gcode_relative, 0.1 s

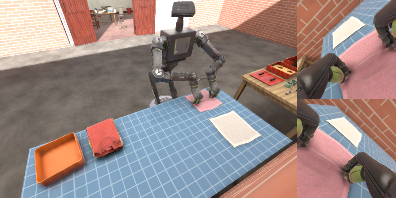R 489 -54 797, 0 0 -100, 100 2 0, 0, tips 15 37 125, 21 52 126, 4 52 126, -13 47 121, -28 49 110. L 486 110 797, 0 -1 -100, -100 -2 0, 0, tips 13 -44 123, 22 -47 125, 4 -47 125, -13 -47 121, -28 -49 110. Base. Camera 1078 -784 1607, -67 31 -68, 42 91 0

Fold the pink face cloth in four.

T2 G91 G1 X0.1 Y0.2 Z-0.4
